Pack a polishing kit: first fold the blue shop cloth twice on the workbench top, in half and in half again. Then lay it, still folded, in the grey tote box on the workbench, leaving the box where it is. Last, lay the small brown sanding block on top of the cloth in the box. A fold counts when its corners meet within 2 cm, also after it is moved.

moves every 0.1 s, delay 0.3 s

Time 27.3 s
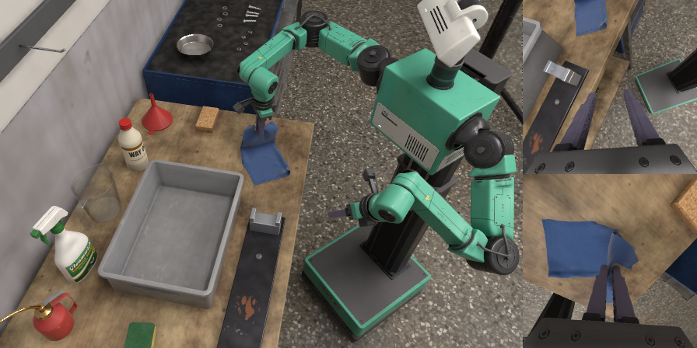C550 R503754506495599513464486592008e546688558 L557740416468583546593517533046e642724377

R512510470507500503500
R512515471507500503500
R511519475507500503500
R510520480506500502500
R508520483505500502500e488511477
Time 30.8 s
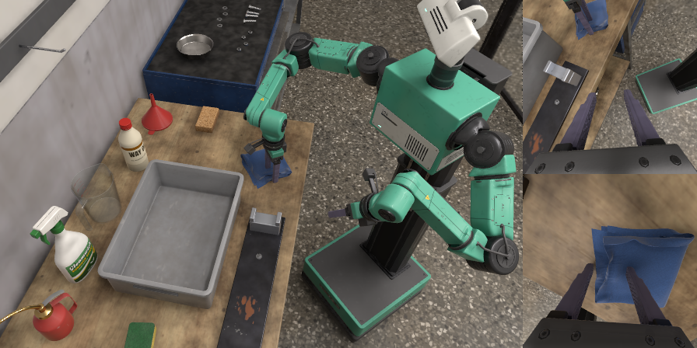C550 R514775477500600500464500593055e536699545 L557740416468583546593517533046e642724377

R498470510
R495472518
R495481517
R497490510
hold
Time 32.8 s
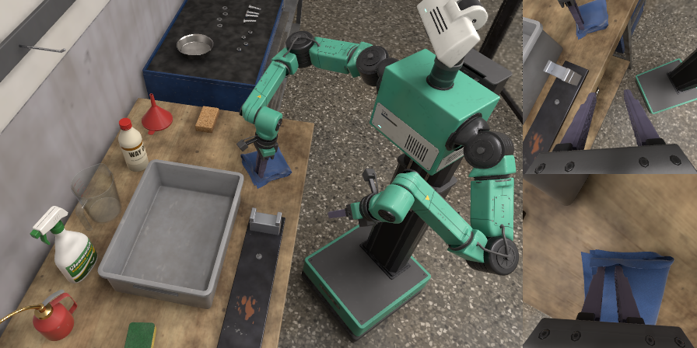C550 R503776478489599496464500593016e537699546 L557740416468583546593518533046e642724377

R493499491
R494500492
R495501494
R497501497
hold
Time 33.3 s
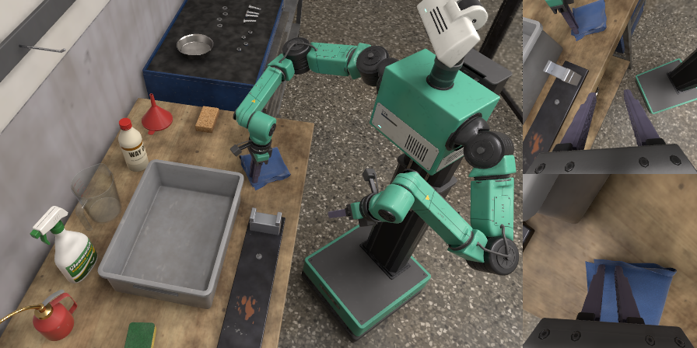C550 R498776474489599496464500593016e534701541 L557740416468583546593518533046e642724377

hold
hold
R501493501
R502486501500500500507
R508484501500500499500
R516486502501500497520
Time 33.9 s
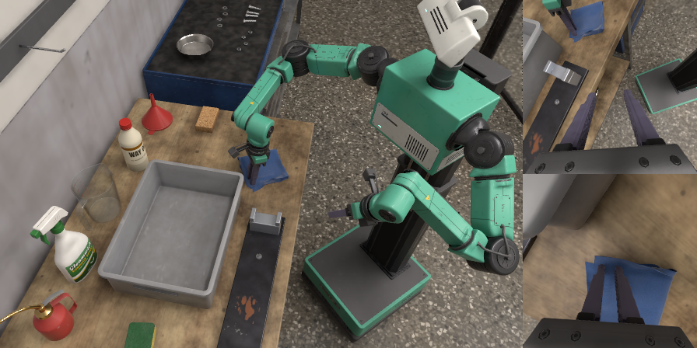C550 R497776472488599496464500593016e533702539 L557740416468583546593518533046e642724377

R525488503502500494500
R530490504503500493506
R527493503503500494500e500495502
R519496502502500495500
R511498502
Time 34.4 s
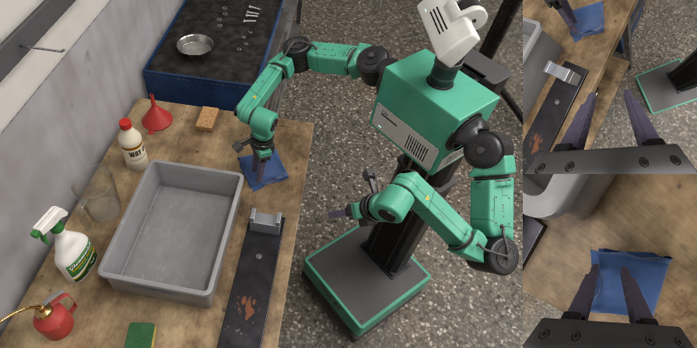C550 R503770473493600497464500593036e534700541 L557740416468583546593517533046e642724377

hold
hold
hold
R501507497499501500500
R501514494498503499500
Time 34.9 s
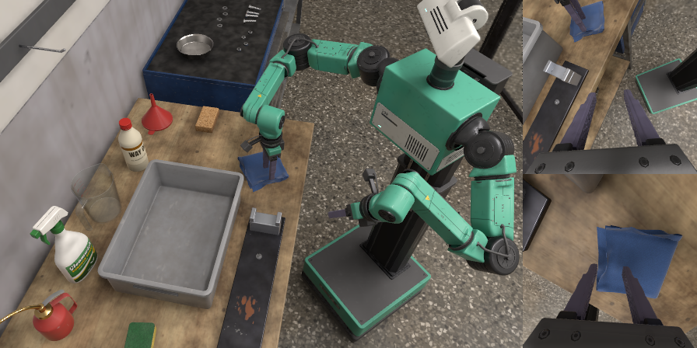C550 R511768474500600500464500593042e534698542 L557740416468583546593517533046e642724377

R501516494
R501513496499501500500
R501511498
R502509500
hold
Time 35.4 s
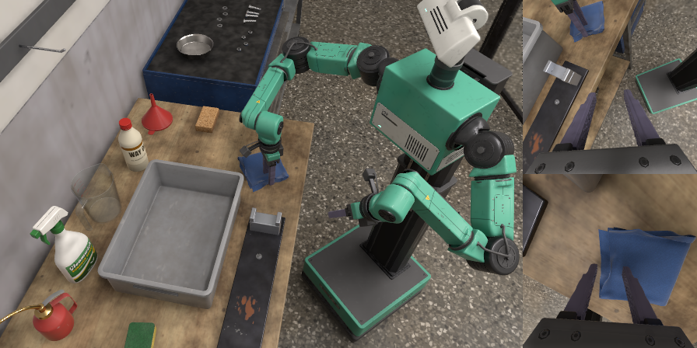C550 R511773472501600499467502594042e534700541 L557740416468583546593517533046e642724377

R501501501499500500492
R500500501
R500499503500500500490
R499499504
R499500504500500500490
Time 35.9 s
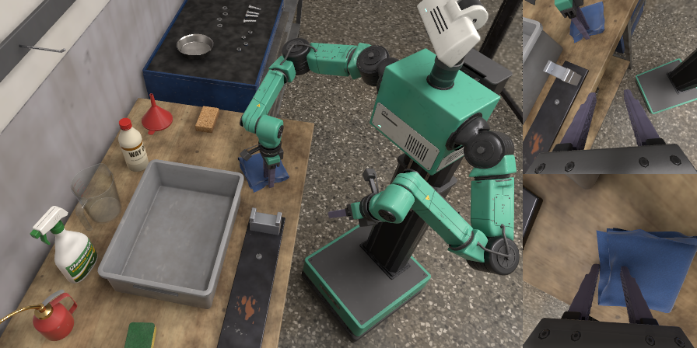C550 R511777472501600498467503594034e534702540 L557740416468583546593518533046e642724377

R499500504500501500490
R500499505500501500492
R500500505500500500492
R500500504500500500495
R499499504
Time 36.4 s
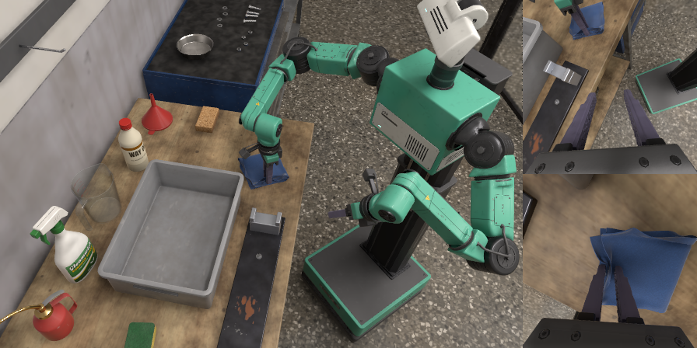C550 R510777474501600498467502595006e534701541 L557740416468583546593517533046e642724377

R499499504
R500500503
hold
hold
hold
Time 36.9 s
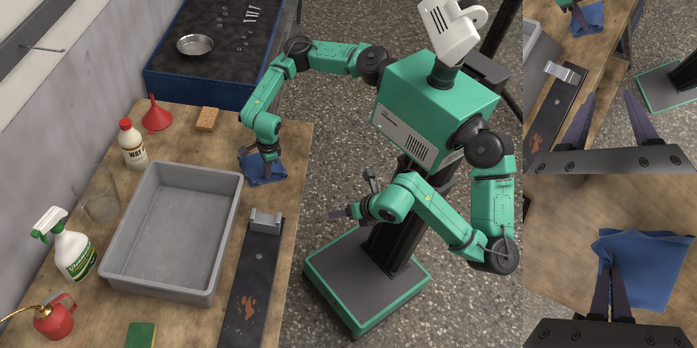C550 R510777476501600498468502595003e535700543 L557740416468583546593517533046e642724377

hold
hold
R502500501
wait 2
R501500500
hold
R500495502499499500500
R500486505498499500500
R499477509497500499500
R497471514496501499500
